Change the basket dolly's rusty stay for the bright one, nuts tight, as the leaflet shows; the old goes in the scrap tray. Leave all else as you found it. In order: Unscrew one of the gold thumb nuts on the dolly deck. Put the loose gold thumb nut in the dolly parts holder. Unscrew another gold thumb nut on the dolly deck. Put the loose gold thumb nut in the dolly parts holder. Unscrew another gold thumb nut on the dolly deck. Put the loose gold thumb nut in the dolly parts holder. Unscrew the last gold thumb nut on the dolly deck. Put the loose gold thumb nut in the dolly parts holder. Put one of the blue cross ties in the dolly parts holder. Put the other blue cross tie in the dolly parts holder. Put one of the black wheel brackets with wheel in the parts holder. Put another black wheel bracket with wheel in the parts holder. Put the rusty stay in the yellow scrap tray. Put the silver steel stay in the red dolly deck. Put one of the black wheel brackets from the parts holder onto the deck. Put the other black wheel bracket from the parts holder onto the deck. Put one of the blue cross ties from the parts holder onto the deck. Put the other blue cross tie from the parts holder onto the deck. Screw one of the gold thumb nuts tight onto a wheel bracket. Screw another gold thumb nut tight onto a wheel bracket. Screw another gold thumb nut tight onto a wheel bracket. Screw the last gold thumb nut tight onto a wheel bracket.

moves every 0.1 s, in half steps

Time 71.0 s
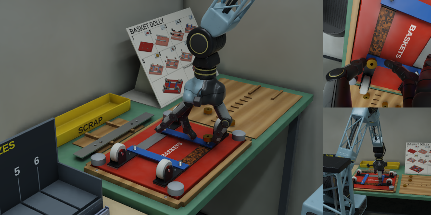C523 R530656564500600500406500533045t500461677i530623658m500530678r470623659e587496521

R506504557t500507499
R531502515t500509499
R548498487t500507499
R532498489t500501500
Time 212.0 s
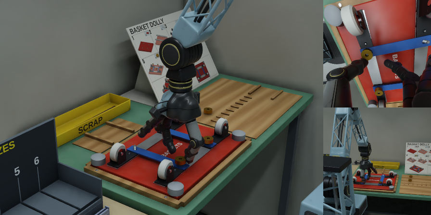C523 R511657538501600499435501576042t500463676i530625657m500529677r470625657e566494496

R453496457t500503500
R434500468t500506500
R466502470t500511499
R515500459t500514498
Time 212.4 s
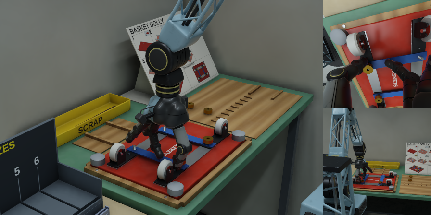C523 R504657530501600500435500576042t500465677i530625657m500530678r470625657e562495492

R532496463t500510498
Rt500502499
Rt500498500
R500500500
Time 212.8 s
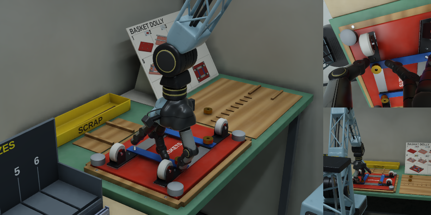C523 R507656527500600500435500576038t500469675i530625657m500530678r470625657e565493490

hold
hold
R521502476
R539504461
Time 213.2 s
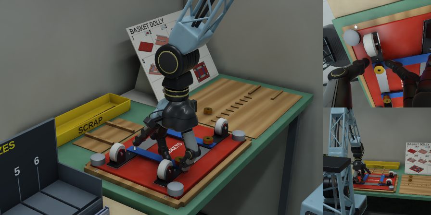C523 R509657525500600500435500576039t500468676i530625657m500531678r470625657e565492489

R539502490
R530500536
R546502547
R559500534m500495499
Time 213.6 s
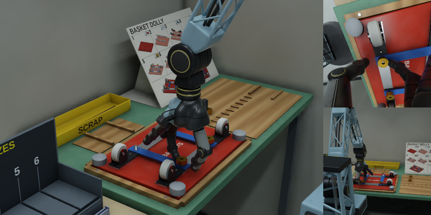C523 R518657529500600500434500576048t500468676i530625657m500539679r470625657e569491491

R509500554m500491499
R446502581m500489498
R433504545m500495499
R458500479m500500501
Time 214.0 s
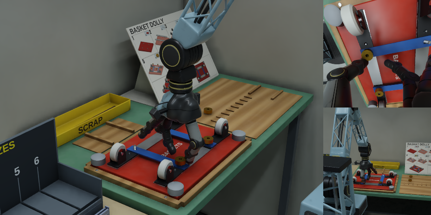C523 R512657538501600499435501576041t500464676i530625657m500529677r470625657e566494497

R452496455m500502501
R437498465t500505499
R486502448t500509499
R553500422t500511499
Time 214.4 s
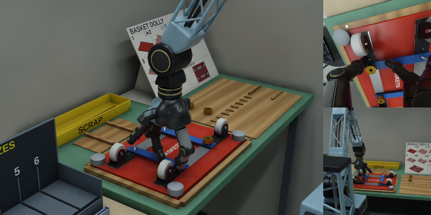C523 R505657530501600500435500576044t500464676i530625657m500531678r470625657e563494492

R569496456t500505499
R543498521t500501500
R548504545t500499500
R559500534m500495499
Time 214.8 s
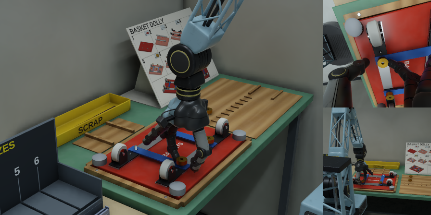C523 R518657529500600500435499576047t500468676i530625657m500539679r470625657e569491491

R510498554m500492498
R446502581m500489498e461530535
R433504545m500496499
R458500479m500500501
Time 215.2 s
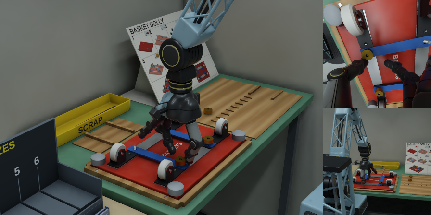C523 R512657538501600499435501576042t500464676i530625657m500529678r470625657e565494496

R454496455
R439500464t500505499m500501500
R485502446t500509499m500501500
R554498424t500511498
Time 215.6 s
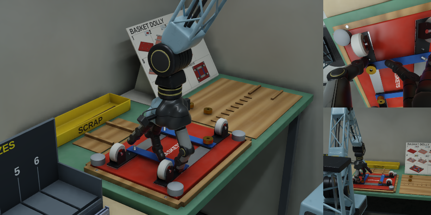C523 R507657527501600500435500576042t500466676i530625657m500531678r470625657e562494491

R569496456t500505499
R543500521t500501500
R546504545t500499500m500496499
R558500537m500495499
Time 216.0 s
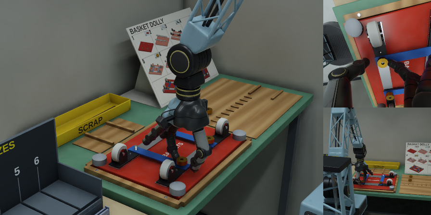C523 R517657529500600500434499575047t500468676i530625657m500539679r470625657e568491490

R510498554t500499500m500492498
R448502580t500499500m500489498
R435502544m500496499
R458500479m500500501
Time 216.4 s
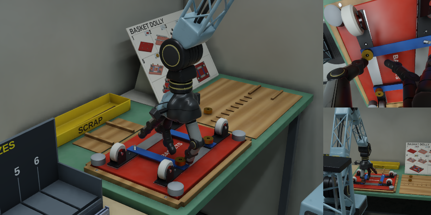C523 R512657539501600499435501576041t500465676i530625657m500529677r470625657e566494496

R453496457m500502501
R439500466t500505499
R486500448t500509499m500501500
R553498422t500512498
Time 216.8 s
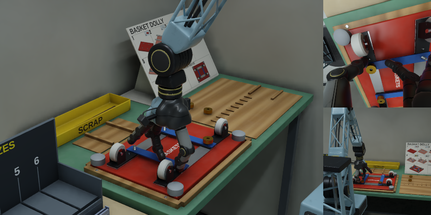C523 R505657530501600500435500576044t500463676i530625657m500531678r470625657e562494491

R568498457t500506499
R543500521t500501500
R546504545t500499500
R559500534t500498500m500495499
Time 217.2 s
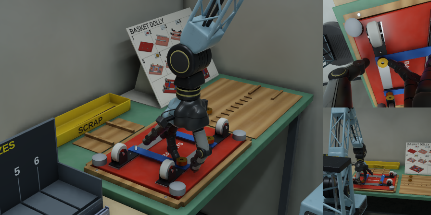C523 R517657529500600500434499575047t500468676i530625657m500539679r470625657e568491490

R510498554m500492498
R448500580m500489498
R433502545m500496499
R457500479m500500501
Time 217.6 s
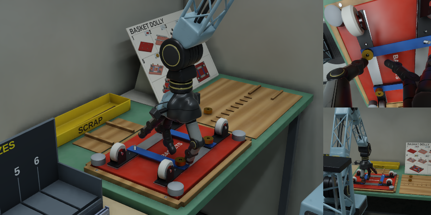C523 R512657538501600499435501576042t500464676i530625657m500529677r470625657e566494496

R453498457t500503500
R436500470m500501500
R466502470t500509499m500501500
R511500460t500513498
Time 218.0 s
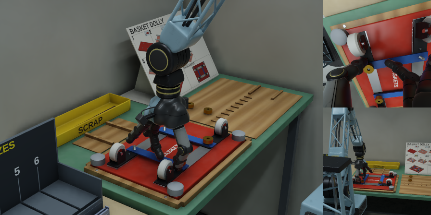C523 R504657530501600500435500576042t500465676i530625657m500531678r470625657e562495492

R528498467
R514498486t500501500
hold
hold
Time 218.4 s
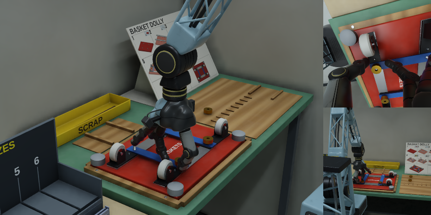C523 R507657527500600500435500576039t500468676i530625657m500531678r470625657e564493490

hold
Rt500499500
R506500504501488502500
R514502510504466505500
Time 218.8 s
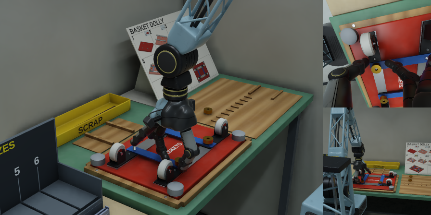C523 R508657527499600501430499572040t500467676i530625657m500531678r470625657e564493490

R522502515506448506500
R525502517505442507500
R520502514505456507500t500504500m500496500
R510504509501478504500t500505500m500495500
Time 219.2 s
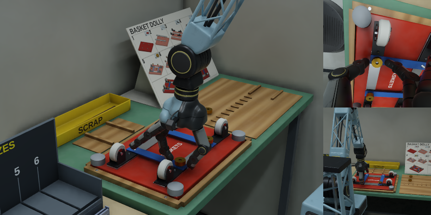C523 R512657530494600503411493546039t500468676i530625657m500530678r470625657e570491495

Rt500505500m500495500
Rt500505500m500495500
Rt500505500m500495500
Rt500505500m500495500
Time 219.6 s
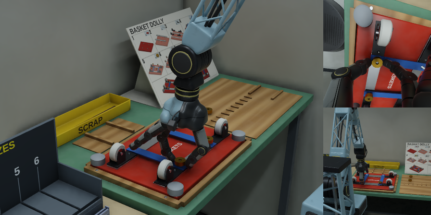C523 R512658530494600503410493543027t500474676i530625657m500524678r470625657e571491496

Rt500505500m500499500
Rt500506498i500499501m500491497r500499501
Rt500517493i500496504m500473488r500495504
Rt500527487i500493506m500458477r500493506
R500500500500516500500t500530485i500491508m500455474r500493506
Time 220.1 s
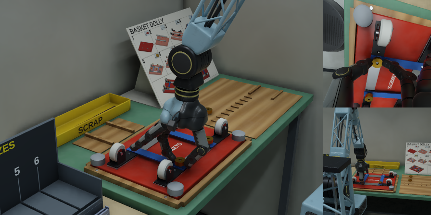C523 R512658530494600503410493543021t500477675i530621661m500522677r470621660e571491496

R500498500500546500500i500491507m500455475r500492506
R500498500500570500500i500493505r500492506
R500498500502578499500i500494504r500492506
R498498501502578499500i500494504r500492505
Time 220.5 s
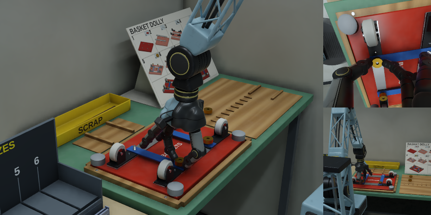C523 R512658530495600504430493571020t500477675i530612668m500521677r470613667e567492490

R498498501502578499500i500494504r500492505
R498498501500578500500
R498498501500580500500i500497502r500494503
R499498503503564501500
